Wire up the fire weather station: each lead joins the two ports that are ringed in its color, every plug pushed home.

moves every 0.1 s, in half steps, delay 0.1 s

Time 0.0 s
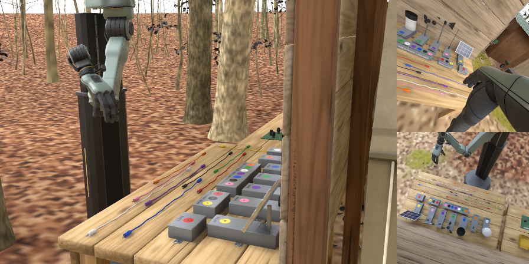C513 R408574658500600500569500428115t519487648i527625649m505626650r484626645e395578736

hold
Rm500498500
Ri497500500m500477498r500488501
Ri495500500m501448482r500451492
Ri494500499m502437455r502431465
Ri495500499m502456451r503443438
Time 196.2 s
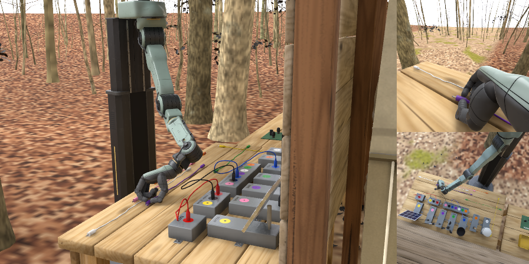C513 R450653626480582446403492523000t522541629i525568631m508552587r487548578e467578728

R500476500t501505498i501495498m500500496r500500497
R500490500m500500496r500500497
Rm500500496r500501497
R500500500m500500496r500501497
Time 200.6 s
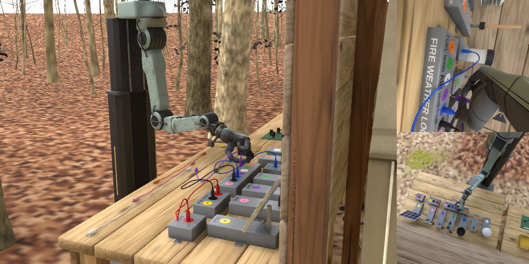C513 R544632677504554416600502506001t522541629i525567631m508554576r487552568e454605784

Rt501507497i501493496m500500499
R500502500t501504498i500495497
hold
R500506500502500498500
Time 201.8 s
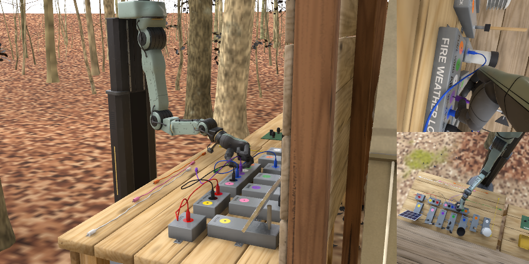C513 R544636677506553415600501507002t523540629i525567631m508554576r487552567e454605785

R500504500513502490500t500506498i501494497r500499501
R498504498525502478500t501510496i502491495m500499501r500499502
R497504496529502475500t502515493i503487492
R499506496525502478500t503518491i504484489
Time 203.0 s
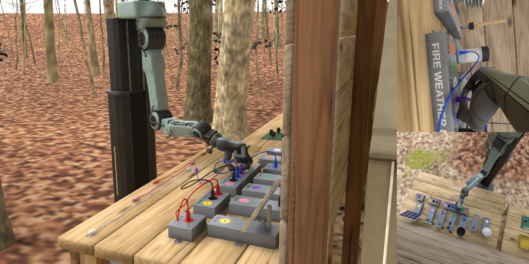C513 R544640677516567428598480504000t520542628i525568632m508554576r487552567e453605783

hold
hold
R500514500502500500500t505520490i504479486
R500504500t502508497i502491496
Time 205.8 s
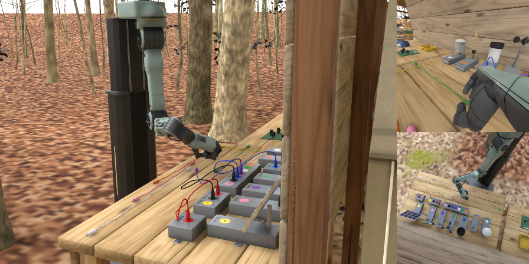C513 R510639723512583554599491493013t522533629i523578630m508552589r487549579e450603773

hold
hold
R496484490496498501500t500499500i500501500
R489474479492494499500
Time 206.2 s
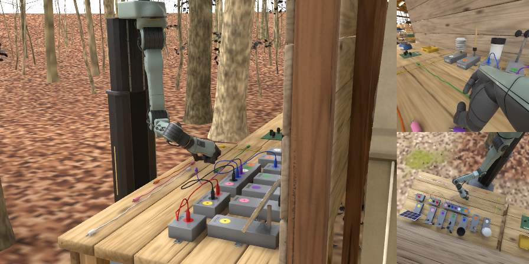C513 R509642724511582557599492493013t523534628i523579630m508552590r487549580e450603772

R480492465484486499500
R475520457476478500500
R480536465476476500500
R489538479480480501500
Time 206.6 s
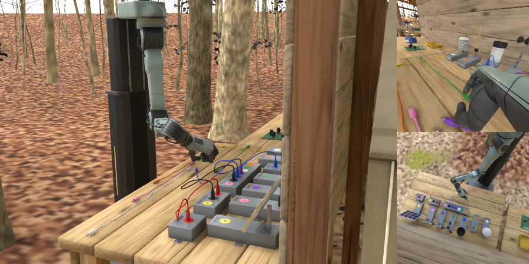C513 R505641717506588547600491504014t522533628i523580630m508553590r487549580e451602767

R497522492
R500506500496496501500
R500500500
hold
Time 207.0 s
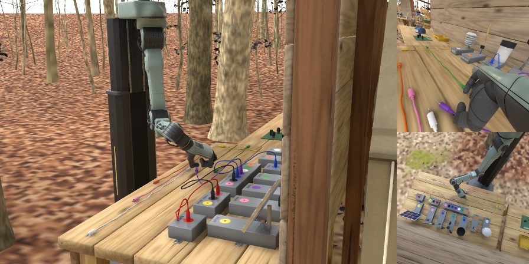C513 R503646714501592540599492514014t522533628i523580630m508553590r487549580e452601765

R498500502
R491504509
R483508521500498500500
R474514530500496500500
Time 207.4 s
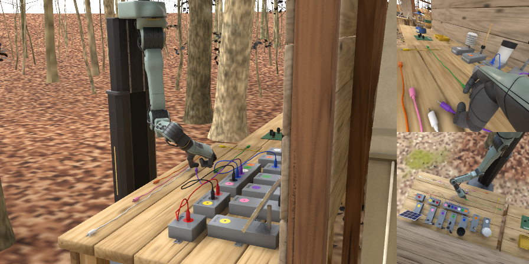C513 R502647715501592540599492515014t522533628i523580630m508553590r487549580e452602766

R471518533500496500500
R480520525
R490522516
R497518509
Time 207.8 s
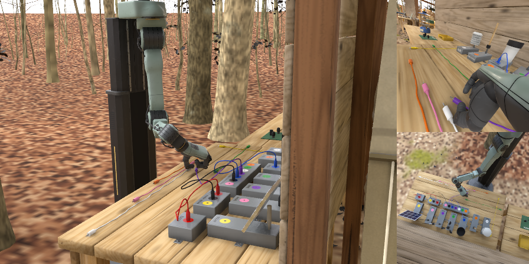C513 R497650721501592539598492517014t522533628i523580630m508553590r487549580e449603773

R499514506t500501500i500499500
R500508502t500505500i500495500
R500504500
Ri501495500
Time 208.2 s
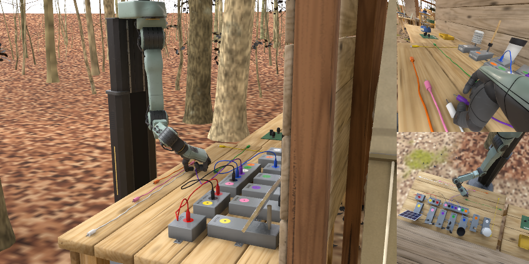C513 R497654722500592540598492517012t522534628i523578630m508552590r487549580e449604774

R500502500i501495500
Rt500501500i501495500
Rt500502500i500495500
Rt500503500i500495500
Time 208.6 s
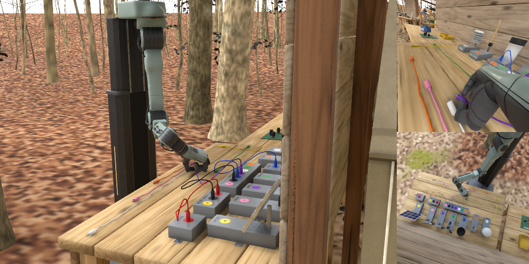C513 R497654722500592540598492517005t522538628i524572630m508552590r487549580e449604774

Rt500503500i500495500
Rt500504500i501495500
Rt500501499i500499499
R500494500t501505497i501496497m500500497r500500497
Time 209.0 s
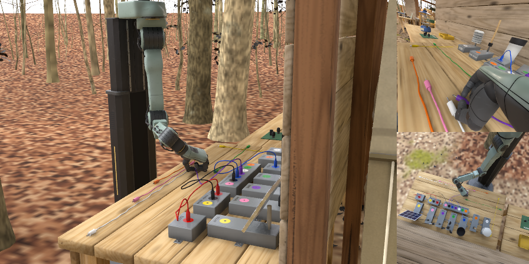C513 R497654722500592539598492517001t522540629i525567631m508552590r487549580e449604774

R500486500t501508496i502493495m500499496r500500496
R500474500t501509496i502491495m500500496
R500468502t501510496i501490495m500500496r500500497
R500478500m500500496r500500497
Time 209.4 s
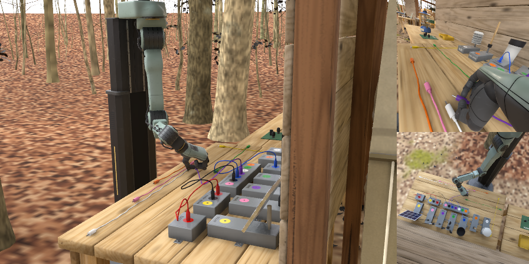C513 R497651722500592539598492517000t522540629i526567631m508552586r487549576e449604774

Rt501511495m500500496r500500497
Rm500500496r500501497
Rm500500496r500501497
R502496500500498500500
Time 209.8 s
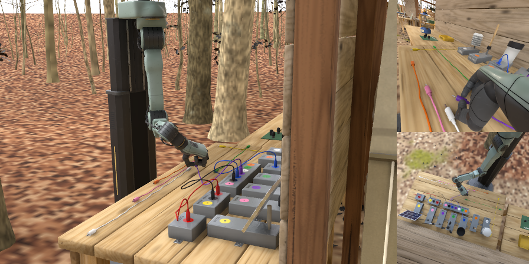C513 R497648722500592539598492517001t522540629i525567631m508552581r487549572e449604774

R505474495493498497500m500501497r500501497
R508450489485498492500
R515428479476496490500
R523414468470496487500m500501499r500501498
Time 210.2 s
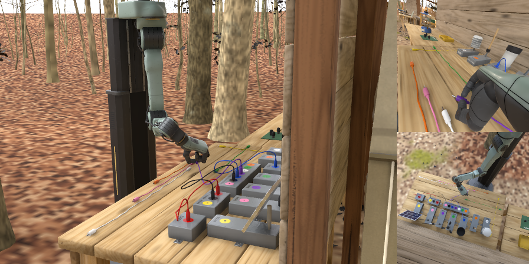C513 R498642721502594534598491519001t522540629i525567631m508553577r487550569e449604774

R530410461469496485500
R532412457469496485500
R535416452468496487500
R537420450468496487500
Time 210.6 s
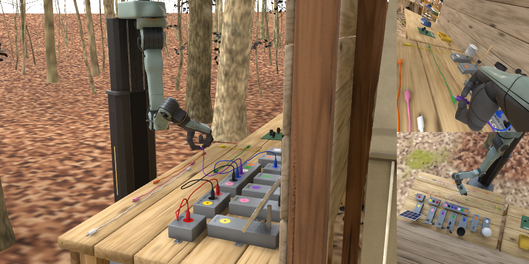C513 R504623711511599511596486524002t522540629i525567631m508554576r487551567e450603770

R540424445468496487500
R542428443468496489500
R545434438466496489500
R546440434466498489500
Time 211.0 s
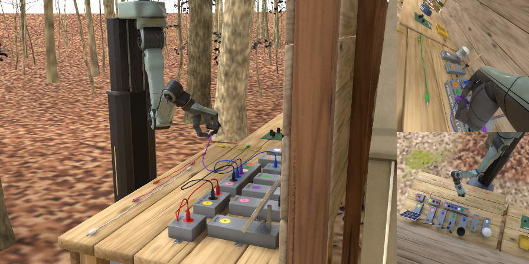C513 R513606698520597487594485531002t522540629i525567631m508554576r487551567e454600761

R550450432466498489500
R553458427466498489500
R555470423466498491500
R556484420464498491500
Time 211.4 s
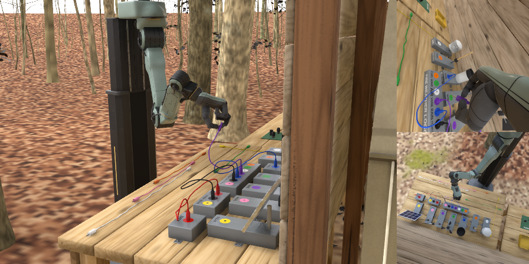C513 R524594682527589463592487537002t522540629i525567631m508554576r487551567e459596753

R556502420464500491500
R556516420464500491500
R555534423462500492500
R553548425463500494500
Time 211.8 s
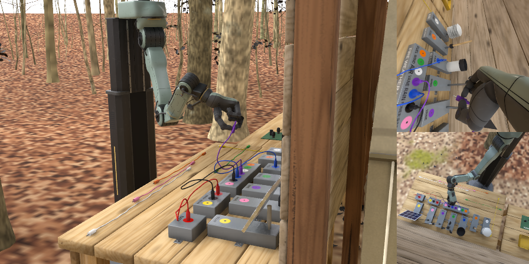C513 R537593663532575442591493540002t522540629i525567631m508554576r487551567e464593748

R548564432469500495500
R543576439475500496500
R538586447483500497500
R533592454
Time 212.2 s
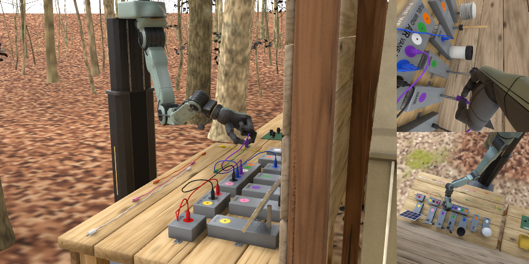C513 R548605646534559427591499542002t522540629i525567631m508554576r487551567e467591747

R524596462
R518596471
R510584484
R503568495
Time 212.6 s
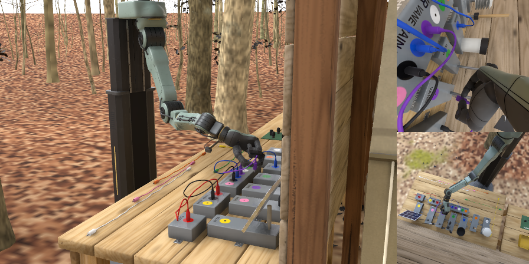C513 R554624637535556425591500542001t522540629i525567631m508554576r487551567e470587742

R500542500
hold
hold
R498502502
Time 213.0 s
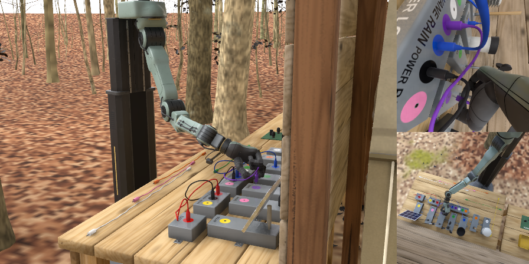C513 R555634636535556425591500542001t522540629i525567631m508554576r487551567e471586740

hold
hold
R502502500488502498500
R502504498475502494500
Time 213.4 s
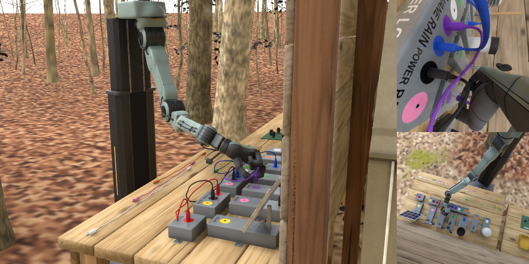C513 R554634636535556425591500542001t522540629i525567631m508554576r487551567e471586740

R500504500472500492500
R498502500477500493500
R498506500485502496500
R500506500
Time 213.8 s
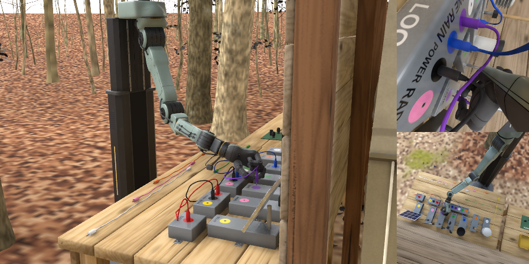C513 R554634635536540416591503541001t522540629i525567631m508554576r487551567e469589745

R500506500
R500508500
R500510500
R500508500
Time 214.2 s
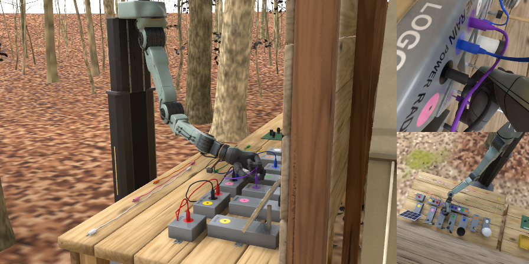C513 R554635635536538415592504540001t522540629i525567631m508554576r487551567e469589745

R500506500
hold
hold
R500502498516500498500t503513493i502488493m500500501r500500501
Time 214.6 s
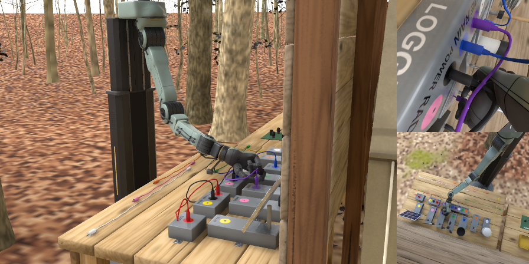C513 R554636635536538415592503540001t522540629i525567631m508554576r487551567e470589745

R500502498532500495500t504521489i504481488r500500502
R499504496538498496500t505526485i505477484r500500501
R500506498538498496500t505526484
R500506500538500496500t505527484i505476482
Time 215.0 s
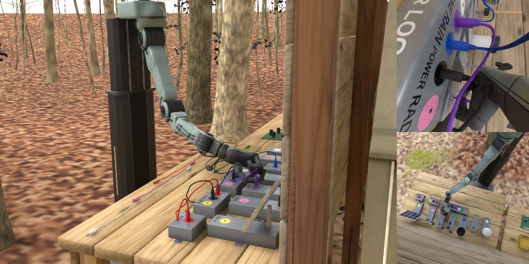C513 R554637635538554425591492540000t522541629i525567632m508554577r487551568e470586740

R500508502536500496500m500500499r500500499
R500506502524500496500
R501510504
R501514506
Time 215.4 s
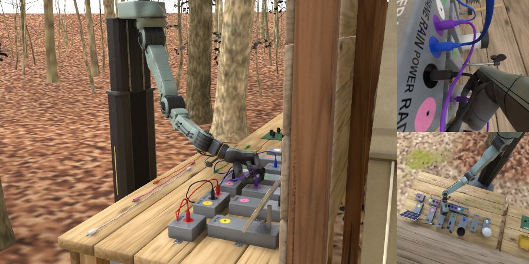C513 R554638635539567437591481537000t521542629i525567632m508554576r487551567e471580732

R503518504
R503522504t505526485i505474481
R503526504
R503528504
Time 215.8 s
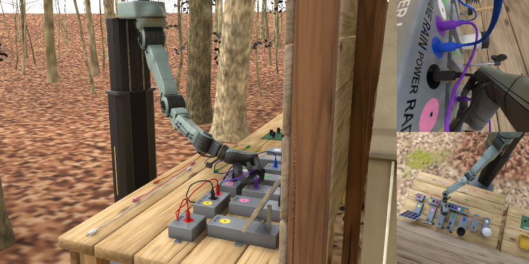C513 R554639635539567437591481537000t519542628i525568633m508554576r487551567e472579731

R502526502
R501522504
hold
hold
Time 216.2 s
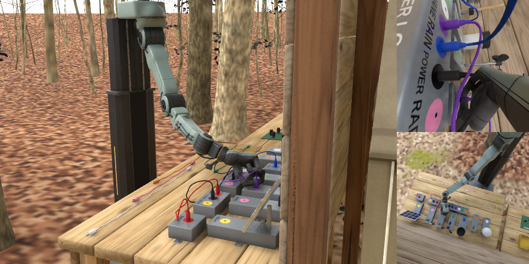C513 R554641635540567437591481537000t519542628i525568633m508554576r487551567e472578730

R500512502t507523487i505476482m500500501r500500501
R500504502t505511495i502489491m500499506r500498505
R500502502498502500500t504497500i500505497m500501508r500499506
R498500502500502500500t504501500i500502498m500499511r500497509
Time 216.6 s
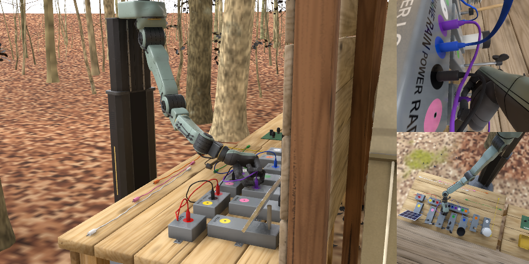C513 R554641635539567437591481537000t519542628i524568632m508553580r487550571e472579731

R496492511504500501500t503498501i500504499r500498508
R491482518511500504500t501495501i499506501r500499507
R487472530517500507500t500491500i499509500m500500502r500501503
R480464544520500509500t499490500i498510500r500501500
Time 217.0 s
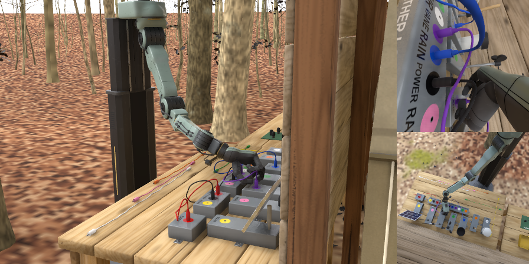C513 R552639638537572441592481535006t523538629i524575630m508553589r487548580e471581734

R475460550515500508500t499489500i498510500
R474458555511500504500t499489502i498510500
R479462546507500503500t498489507i498510506
R486472528t496490512i498507510
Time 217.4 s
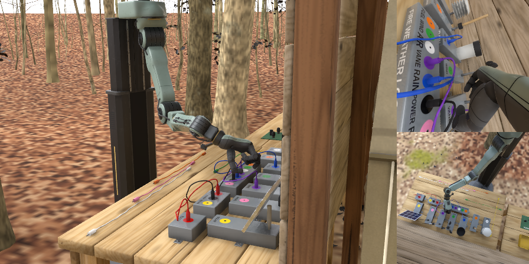C513 R548631648534579449593482533024t522526629i522586631m508553590r487549580e467588742

R496486511t498490514i498510514
R502506498t497495509
R505512491t500499504
R503508493t500500501i500500501
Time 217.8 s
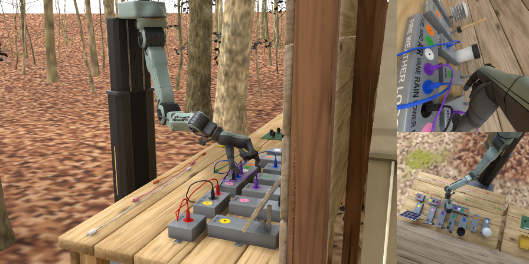C513 R546628652533580450593482533044t518513645i519600646m508553590r487549580e466590745

hold
Rt501499500
Rt501499500
R500496500502500500500
